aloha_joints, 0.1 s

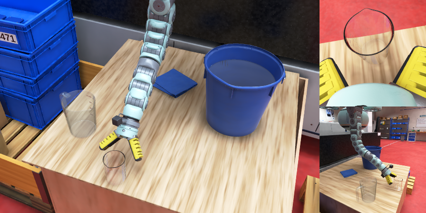R joints -52 0 2 16 -6 -4 12, 502 275 621, 52 56 -65, 73 -68 0, 87. Torso joints 568. Camera 668 974 1444, -30 -70 -65, -93 38 2
[-0.907, -0.001, 0.033, 0.274, -0.109, -0.077, 0.213, 1.00, 0.568]

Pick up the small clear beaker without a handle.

[-0.879, 0.042, 0.021, 0.214, -0.141, -0.041, 0.206, 1.00, 0.568]
